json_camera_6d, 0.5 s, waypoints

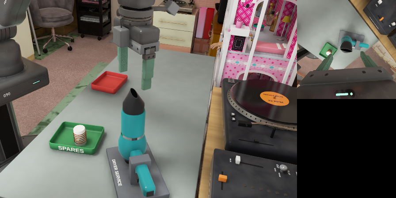R -33 -55 608, -6 85 52, 57 46 -68, 89. Camera 1356, 5 -85 -52
{"arm": {"position": [-0.033, -0.055, 0.608], "rotation": [0.820, -0.259, 0.510, 0.569, 0.460, -0.681], "gripper": 0.089}}

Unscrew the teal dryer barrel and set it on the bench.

{"arm": {"position": [-0.035, -0.012, 0.637], "rotation": [0.976, -0.066, 0.209, 0.212, 0.522, -0.826], "gripper": 0.089}}
